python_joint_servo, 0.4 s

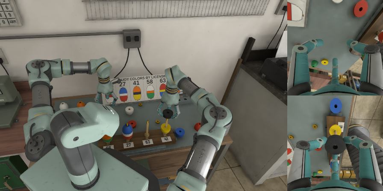R joints 102 5 -94 67 -115 112 9, 561 14 225, 0 0 -100, -96 -28 0, 48, tips 0 -32 146, 28 16 146, -28 16 146. L joints 118 58 -120 100 -107 97 -74, 480 370 184, 0 -1 -100, 15 -99 1, 69, tips 0 42 146, 37 -21 146, -37 -21 146. Torso joints 289. Base. Camera -85 -223 890, 66 40 -63, 54 -84 3
right.servo_j([1.781, 0.090, -1.641, 1.178, -1.999, 1.953, 0.158])
right.gripper.move(0.048)
right.move_thumb(0.000, -0.032, 0.146)
right.move_index(0.028, 0.016, 0.146)
right.move_middle(-0.028, 0.016, 0.146)
left.servo_j([2.052, 1.014, -2.102, 1.750, -1.859, 1.696, -1.285])
left.gripper.move(0.069)
left.move_thumb(0.000, 0.042, 0.146)
left.move_index(0.037, -0.021, 0.146)
left.move_middle(-0.037, -0.021, 0.146)
torso.move(0.289)
base.move(0.000, 0.000, 0.000)

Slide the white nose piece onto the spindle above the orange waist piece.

right.servo_j([1.781, 0.091, -1.640, 1.178, -2.000, 1.953, 0.158])
right.gripper.move(0.033)
right.move_thumb(0.001, -0.012, 0.138)
right.move_index(0.004, 0.003, 0.136)
right.move_middle(-0.005, 0.000, 0.135)
left.servo_j([2.077, 1.202, -2.183, 1.648, -1.934, 1.712, -1.529])
left.move_middle(-0.036, -0.021, 0.146)
